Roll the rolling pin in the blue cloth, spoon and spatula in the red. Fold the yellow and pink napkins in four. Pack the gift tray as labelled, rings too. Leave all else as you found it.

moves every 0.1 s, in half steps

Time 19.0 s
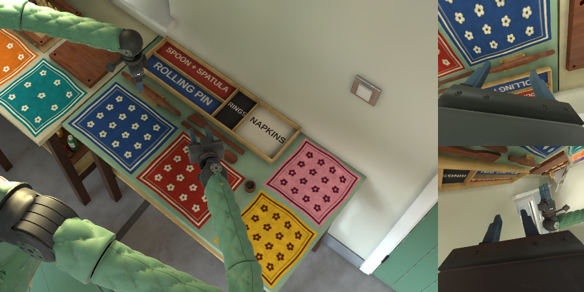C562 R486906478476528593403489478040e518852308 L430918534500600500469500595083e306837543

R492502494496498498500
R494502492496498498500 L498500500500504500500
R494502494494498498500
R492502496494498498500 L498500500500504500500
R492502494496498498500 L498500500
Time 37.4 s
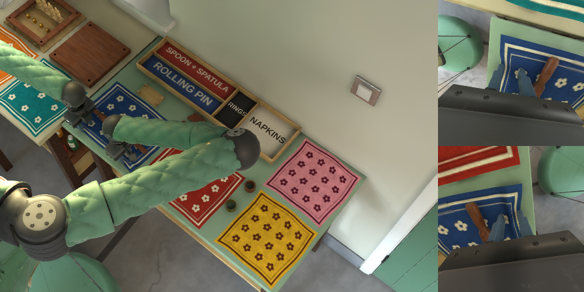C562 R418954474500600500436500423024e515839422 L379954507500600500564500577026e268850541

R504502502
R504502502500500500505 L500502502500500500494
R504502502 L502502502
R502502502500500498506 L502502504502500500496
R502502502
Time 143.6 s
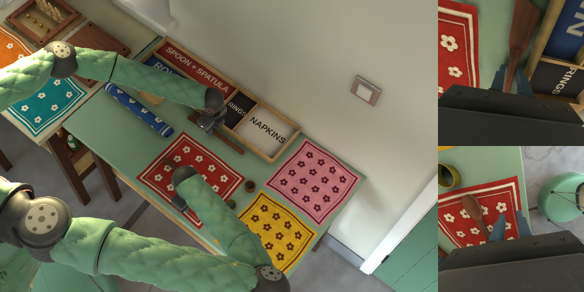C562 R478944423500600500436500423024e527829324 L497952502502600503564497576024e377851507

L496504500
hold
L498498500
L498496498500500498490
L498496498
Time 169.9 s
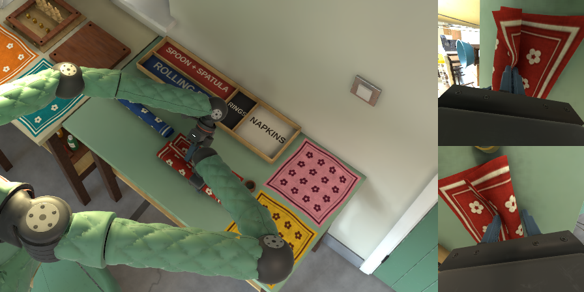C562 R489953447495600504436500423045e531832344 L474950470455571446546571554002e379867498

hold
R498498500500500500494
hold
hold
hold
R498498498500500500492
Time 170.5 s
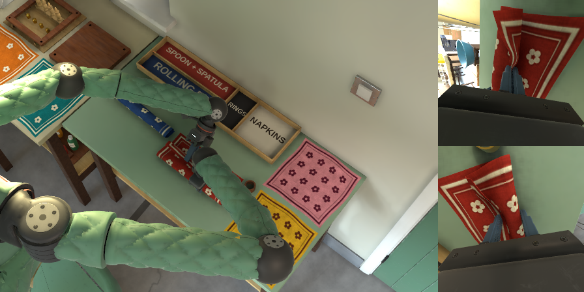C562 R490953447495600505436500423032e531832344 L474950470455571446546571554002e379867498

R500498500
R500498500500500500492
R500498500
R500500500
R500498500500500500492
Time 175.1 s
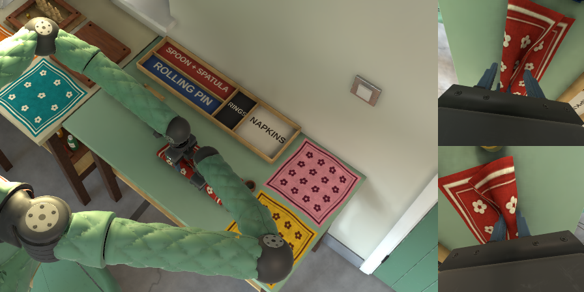C562 R490953448494600505436500423021e531832344 L473942463506600496564500577050e365838519

L494508494
L494508496
L496510498
L498510498
L498512498
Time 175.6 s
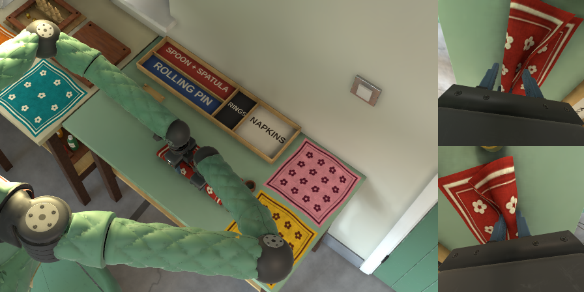C562 R490953448494600505436500423021e531832344 L472945462506600496564500577051e365841519

L496512498500500500496
L496512498
L498512500e513514489
L498512500
L498512500
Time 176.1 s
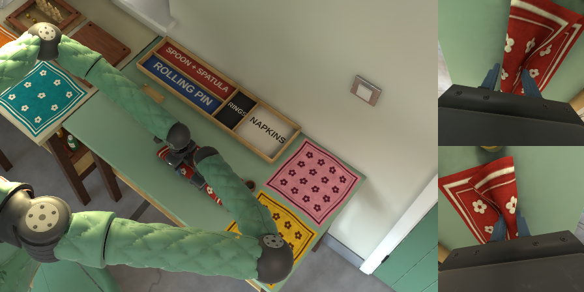C562 R490953448494600505436500423021e531832344 L472950462506600496564500577047e366843518

L496514498
L496512498
L498508500
L498504500
hold
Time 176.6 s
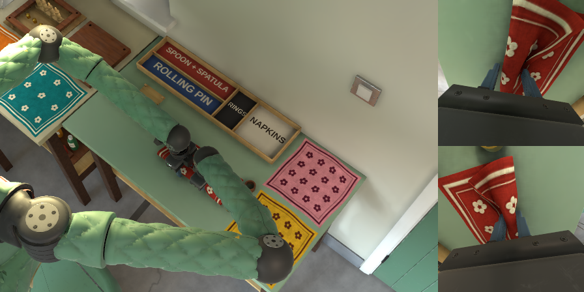C562 R490953448494600505436500423021e531832344 L472953462506600496564500577047e366845517

L496500498500500500497
hold
L498500500500500500494
L498500500
hold
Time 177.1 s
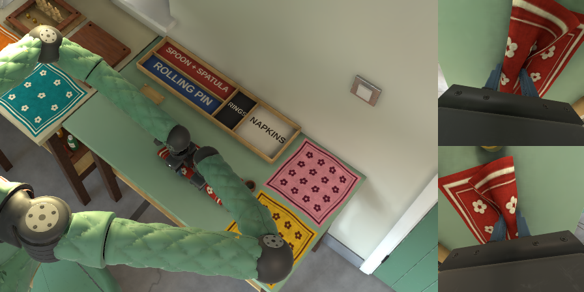C562 R490953448494600505436500423021e531832344 L472953462506600496564499577038e366845517

L498498498500500500493
L498498500
L498498500500500500493
hold
L500498500500500500490
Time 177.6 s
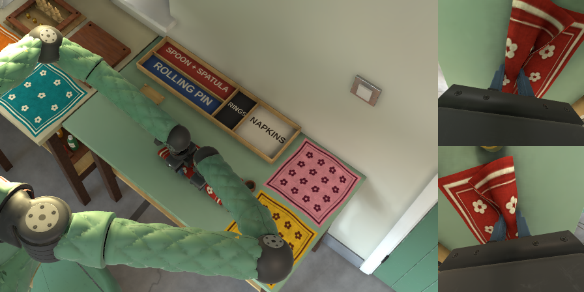C562 R490953447494600505436500423021e531832344 L472953462506600496564499577022e366845517

L500498502500500500490
hold
R498500500502500496490 L496500498500500500490
R498498498502500496490 L498498498500500500490
R498500498502500498490 L498498500500500500490
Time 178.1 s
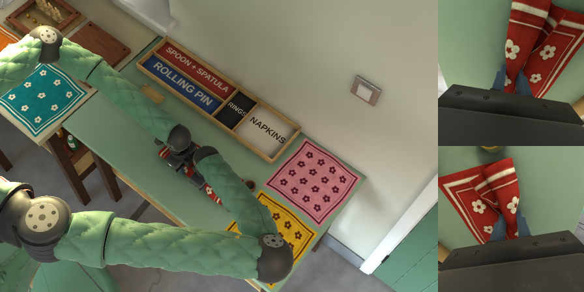C562 R490952448495600504436500423020e531832344 L473953462506600496564499577020e366846517

R498500498500500500490 L498498500500500500490
R496500498500500500490
R498502498500500500490
R498502498500500498490
hold
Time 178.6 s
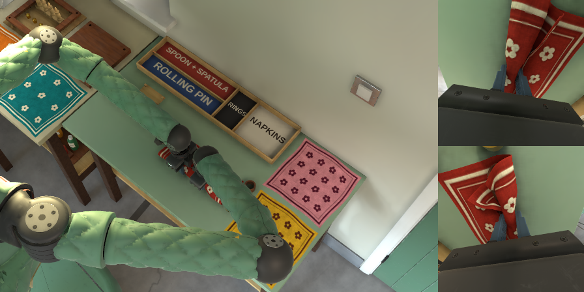C562 R490953448496600506436502423021e531832344 L473953463506600496564499577021e366846517

hold
R498496500500500500490 L498496498500500500490
R496498502502500500490 L498498502502498498490
R494502498498500500490 L498496498498500500490
R494500498498500500490 L498494498500500500490
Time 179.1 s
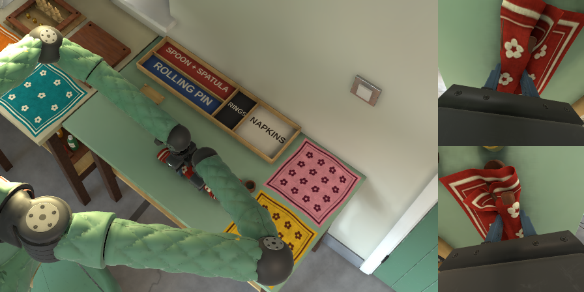C562 R490952448497600507436504423035e531832343 L472953463506600496563499577039e366846517

R494500498500500500490 L498496500500500500490
hold
hold
hold
hold
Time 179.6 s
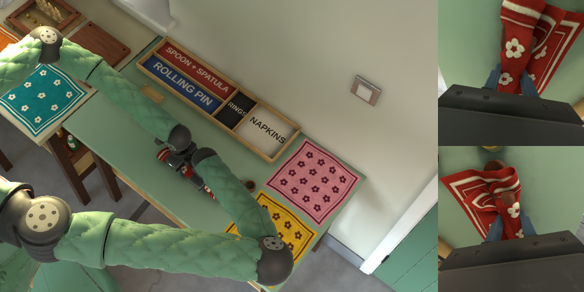C562 R490952448497600508436504423035e531832342 L472953463505600495563500577039e366846517

hold
hold
hold
hold
hold
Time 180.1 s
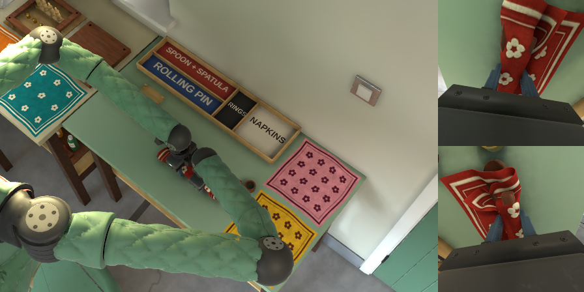C562 R490952448497600508436504423035e531832342 L472953463505600495563500577039e366846517

hold
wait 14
R496500498498498502510 L498494498502500498510
R496500498498498502516 L498494498502500498513
R496500498498500502500
R496500498496500502511 L498496500500502498506
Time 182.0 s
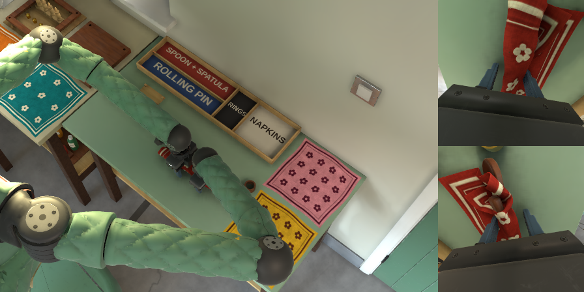C562 R490953448496600506436502423051e531832343 L473953463505600496563500577052e366846517

L498494500
R496494500498500502500 L498492500
R498488498 L496488500
R498482498 L496480500
R498474498 L496470500
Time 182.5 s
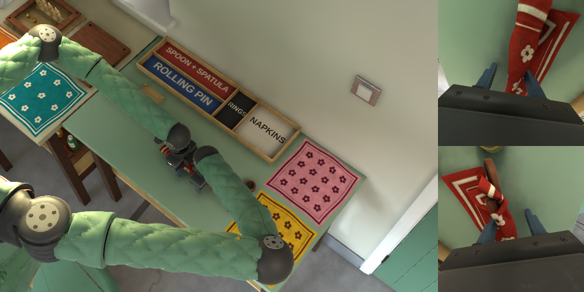C562 R490951447494600504436500423058e531832343 L473951463506600496564499577058e365844518

R500466498500500500503 L496464500500500500503
R500462498 L494462500
R498462498500500500504 L494462500500500500503e504482500
R498470498 L496470500
R500478498 L498478500
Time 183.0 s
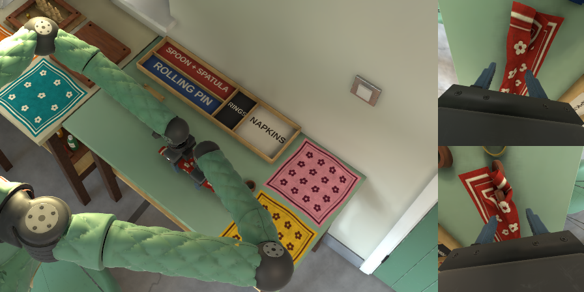C562 R490943447494600504436500423062e530830338 L472942463506600496564499577062e364838520

hold
hold
hold
hold
hold
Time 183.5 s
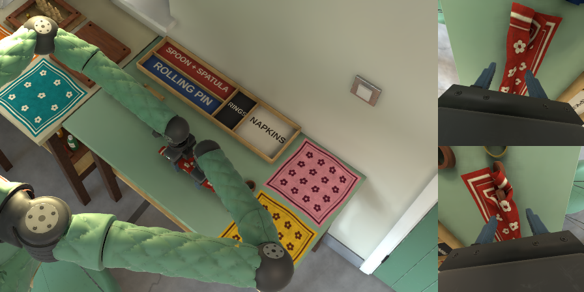C562 R491942447494600504436500423062e530830338 L472941463506600496564499577062e364838520

R500488498500500500497 L494490502
R504478496 L490482505
R508476492500500500497 L485480509
R515478489 L479482513
R521484485500500498497 L475488519
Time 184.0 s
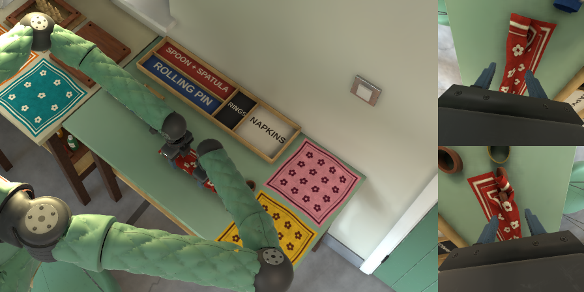C562 R493937446494600504436499423057e529829334 L469938465506600496564499577062e361836522

R527490481 L473494523502500502500
R535494474500500500497 L467498526
R538496472 L462498530502500502500e477494515
R531496474500500500497 L456496536502500502500
R525496479 L454496540502500504500
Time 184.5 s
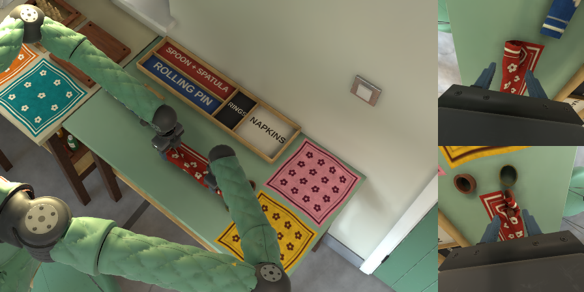C562 R503937439494600504436500423048e527828324 L460937473504600497564499577062e353833528

R515500487500500500497 L454498538502500504500
R508506492 L456498536502500502500
R502512494500500500497 L460496532504500502500e479494511
R500516494 L466496528504500502497e486494507
R502514496500500498497 L475496519502500502500e492502504
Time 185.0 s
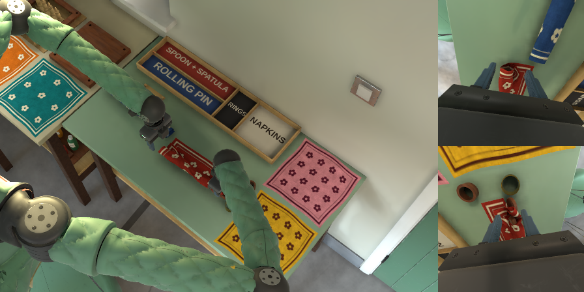C562 R505939437494600504436499423042e527828323 L449937483502600500564499577062e344830532

R500508498 L483498511e500504500
R498502498500500500497 L490498505502500502500e504504498
Re505498514
R498496500500500500497 L498496498500500500500
hold
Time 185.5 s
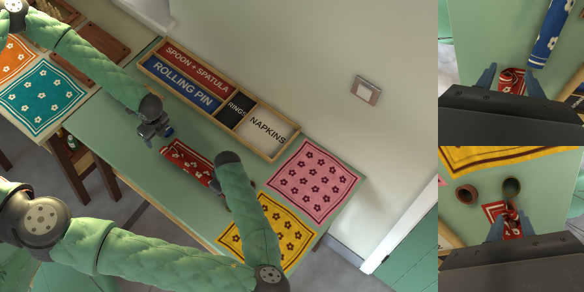C562 R506941437494600505436500423033e527828324 L447937484500600500564499577059e342829533

R498498498500500500497
R498496498
R498496498500500500497
hold
R496496500500500498497
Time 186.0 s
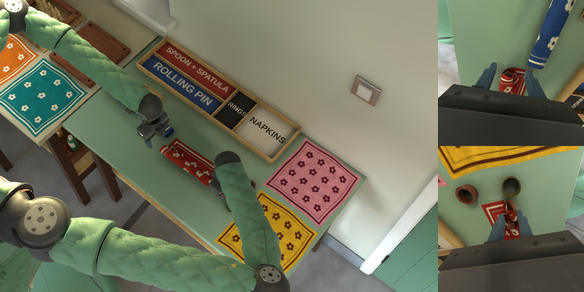C562 R506941437494600505436500423027e527828323 L447937484500600500564499577059e342829533

hold
R498496498500500500497
hold
R498496498500500500497
hold
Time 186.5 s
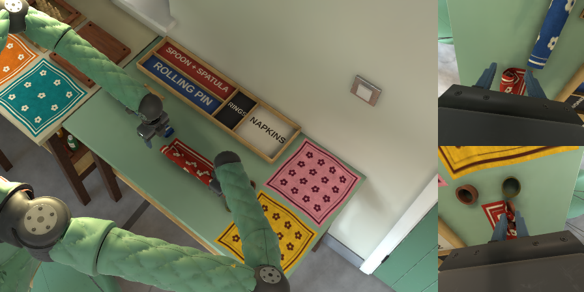C562 R506941437494600505436500423018e527828323 L447937484500600500564499577059e342829533

R496498500500500500497
hold
R498496500500500500497
R498496498500500500492
R498496500500500500494
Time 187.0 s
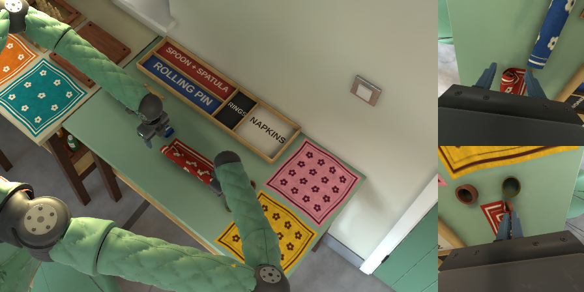C562 R506941437494600504436500423004e527828323 L447937484500600500564499577059e342829533

hold
R498496502500500498495
hold
R498498502
R498504502
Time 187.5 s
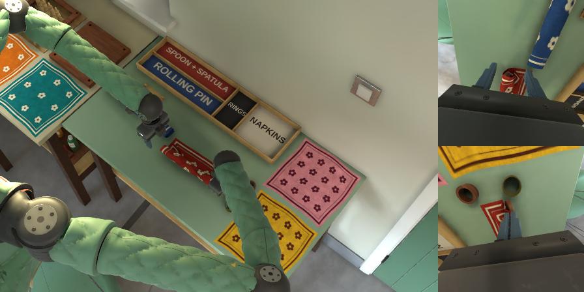C562 R506941438495600504437500423002e527828324 L447937484500600500564499577059e342829533

R496508504
R492510504
R490508505
R490504505
R488502507
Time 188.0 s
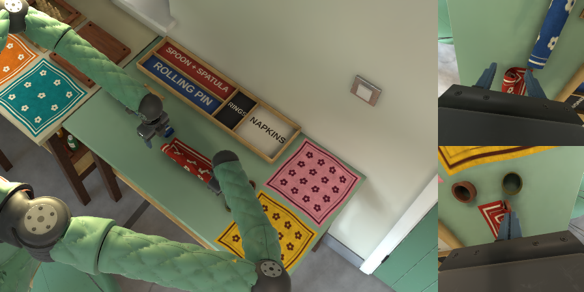C562 R505943439495600504436500423002e528828327 L447937484500600500564499577059e342829533

R485500509
R483500509
R483502509
R483502511
R485502509
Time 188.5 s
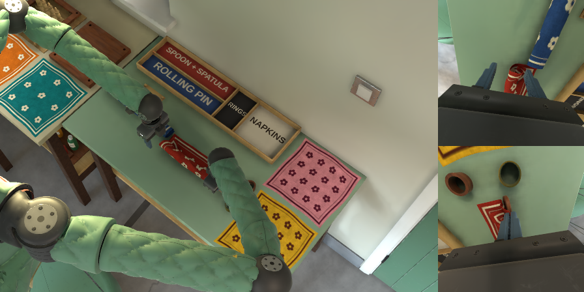C562 R501944442495600504436500423002e529829330 L447937484500600500564499577059e342829533

R488502507
R490502505
hold
hold
hold
R496502500
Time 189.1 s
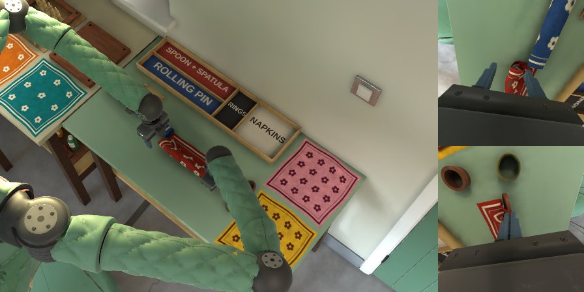C562 R500944443495600504436500423002e529829332 L447937484500600500564499577059e342829533

hold
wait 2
R496494498500500502510 L508496496500500500497
R498486498500500502507 L523498491
R500480498 L537498484
R500476498 L547498479500500500497
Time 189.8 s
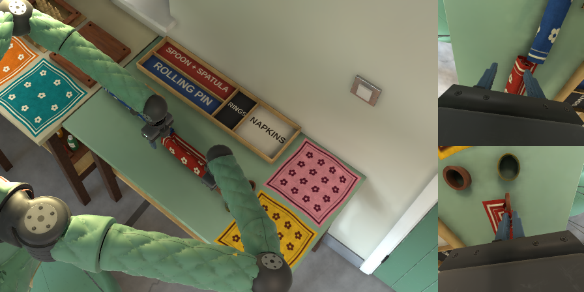C562 R500942443494600504436499423008e529829331 L452938483500600500564500577056e347831531

R500484494500500500505 L551498479e554518469
R500492492500500500509 L551500479500500498497e556514467
R503494490 L553502477
R505494488500500498504 L553506475500500498497
R505494486 L558508473
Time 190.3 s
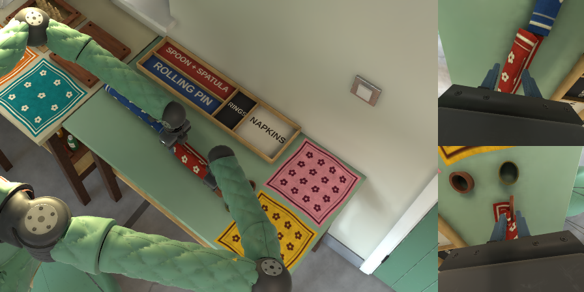C562 R502940441494600504436500423021e528828327 L468939477500600500564500577047e360834523

R505496484500500500505 L558512471502500500497
R505496484 L556514471e563528449
R505496486500500500504 L552514473500500500497e553528453
R503496490 L535510482e538528464
R500498494 L523506487500500498497e530520472
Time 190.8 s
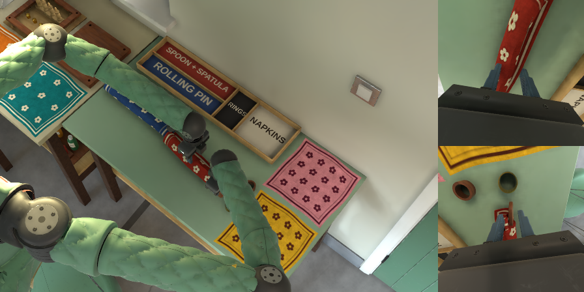C562 R504939437494600504436500423030e527828324 L482943470500600500564500577041e372839513

L510500495e519516481
R496496498 L500498500500500498497
hold
L498496498500500500497
hold
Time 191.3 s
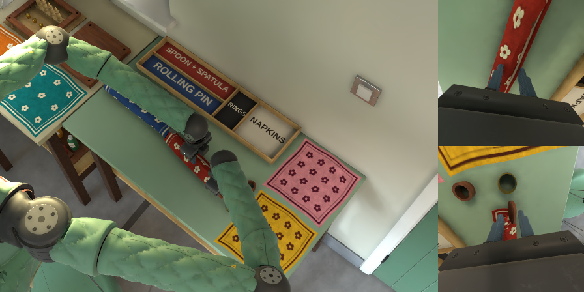C562 R503939437494600504436500423030e527828323 L484944469500600500564500577032e374840512

L498498500502500500497
hold
L498496500500500500497
R498496500
L496496498500500498497
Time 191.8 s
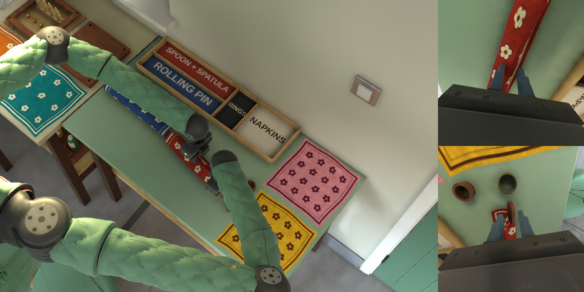C562 R504940437494600504436500423030e527828323 L484944470500600500564500577026e374840512

hold
L498496500500500500497
hold
L498498500500500500497
L496498500500500500524
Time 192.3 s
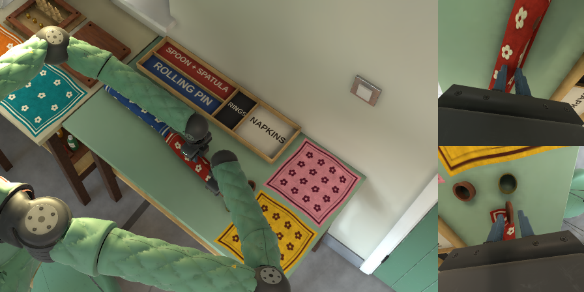C562 R504939437494600504436500423030e527828323 L484944470500600500564500577018e374840512

R496498498504502494500 L494492502
R496498498509506488500 L492486504500500500532
R494500498511510483500 L485486509500502500500
R494502498513510479500 L479492515500504500505
R494506496515510477500 L471496522500506498500
